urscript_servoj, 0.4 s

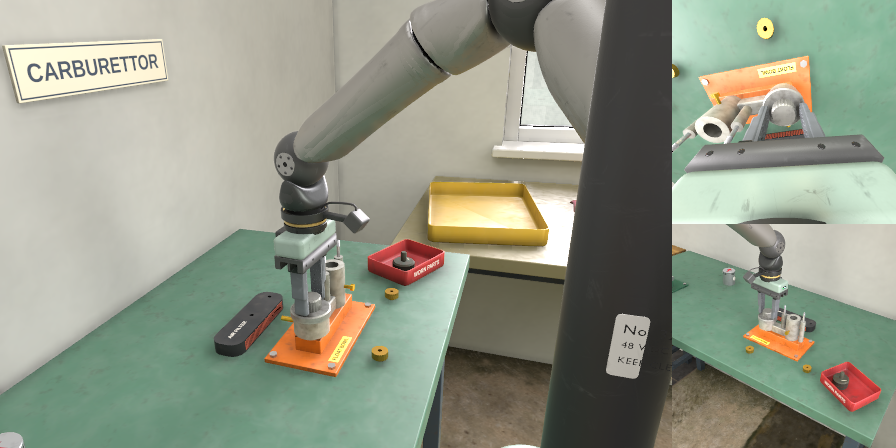R joints -43 40 26 92 -20 53 -9, 313 490 94, 0 0 -100, -100 9 0, 43. Torso joints 487. Camera -312 202 482, 87 33 -36, 35 -94 -3
servoj([-0.7489, 0.6917, 0.4481, 1.6129, -0.3539, 0.9211, -0.1611])
rq_move(155)
set_torso([0.487])

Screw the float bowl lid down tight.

servoj([-0.6194, 0.7425, 0.6465, 1.6139, -0.5199, 0.9639, -0.9151])
